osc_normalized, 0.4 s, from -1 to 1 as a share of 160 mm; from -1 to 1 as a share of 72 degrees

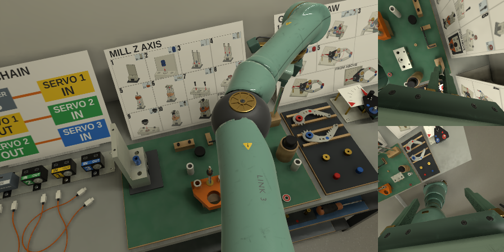R 423 -199 426, 0 0 -100, 0 -100 0, 110. L 633 121 197, 7 21 -97, 95 -32 0, 11. Base. Camera 137 304 737, 58 5 -82, -2 -100 -7

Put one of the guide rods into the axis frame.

[0.000, 0.000, 0.000, 0.000, 0.000, 0.000, -1.00, -0.129, 0.264, 0.277, 0.001, -0.001, 0.069, 1.00, 0.000, 0.000, 0.000]
